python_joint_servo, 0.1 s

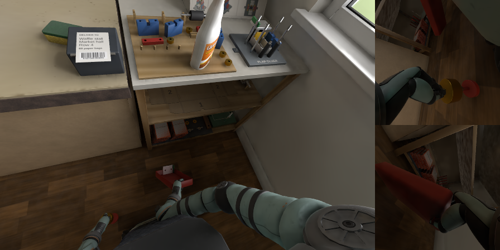R joints 45 10 -95 55 29 -116 157, 330 -164 237, -3 -51 -86, 92 -35 18, 0, tips 12 31 103, 20 43 104, 3 43 103. L joints 10 5 -2 51 -65 11 24, 304 244 157, 13 27 -95, -77 63 7, 0, tips 10 -36 103, 17 -35 103, 3 -46 107. Torso joints 23. Base. Head -22 36. Camera 316 -32 1058, 38 -30 -88, -33 -93 18
right.servo_j([0.787, 0.179, -1.657, 0.954, 0.502, -2.024, 2.742])
right.gripper.move(0.000)
right.move_thumb(0.012, 0.031, 0.103)
right.move_index(0.020, 0.043, 0.104)
right.move_middle(0.003, 0.043, 0.103)
left.servo_j([0.175, 0.094, -0.028, 0.890, -1.142, 0.198, 0.414])
left.gripper.move(0.000)
left.move_thumb(0.010, -0.036, 0.103)
left.move_index(0.017, -0.035, 0.103)
left.move_middle(0.003, -0.046, 0.107)
torso.move(0.023)
base.move(0.000, 0.000, 0.000)
head.move(-0.383, 0.627)

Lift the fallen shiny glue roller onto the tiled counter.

right.servo_j([0.786, 0.177, -1.657, 0.951, 0.498, -2.028, 2.749])
right.move_thumb(0.018, 0.060, 0.087)
right.move_index(0.017, 0.035, 0.100)
right.move_middle(0.004, 0.031, 0.095)
left.servo_j([0.173, 0.095, -0.030, 0.893, -1.142, 0.197, 0.417])
left.move_thumb(0.016, -0.060, 0.090)
left.move_index(0.015, -0.025, 0.098)
left.move_middle(0.005, -0.026, 0.096)
head.move(-0.381, 0.628)
